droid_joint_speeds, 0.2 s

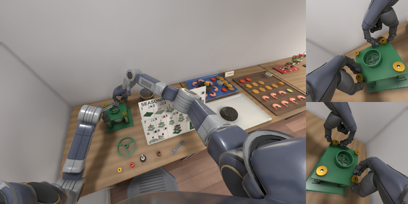R joints -6 69 -65 40 84 -61 -47, 577 126 140, 0 0 -100, 15 99 0, 31, tips 15 24 124, 24 69 126, 6 69 125, -10 40 66, -21 40 59. L joints 53 23 -68 114 -3 -95 41, 462 225 141, 0 0 -100, -91 -41 0, 30, tips 15 -24 125, 24 -69 125, 7 -69 126, -10 -40 66, -21 -39 59. Torso joints 697. Base. Camera 108 -12 692, 61 -10 -79, -17 -99 0

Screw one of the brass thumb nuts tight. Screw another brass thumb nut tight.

[0.00, 0.00, 0.00, 0.01, 0.00, 0.00, 0.00, 0.68, 0.000, 0.000, 0.000, 0.000, 0.000, 0.000, 0.000, 0.000, 0.000, 0.000, 0.000, 0.000, 0.000, 0.000, 0.000, 0.01, -0.01, 0.00, -0.02, -0.01, 0.03, -0.01, 0.69, 0.000, 0.000, 0.000, 0.000, 0.000, 0.000, 0.000, 0.000, 0.000, 0.000, 0.000, 0.000, 0.000, 0.000, 0.000, 0.000, 0.000, 0.000, 0.00]
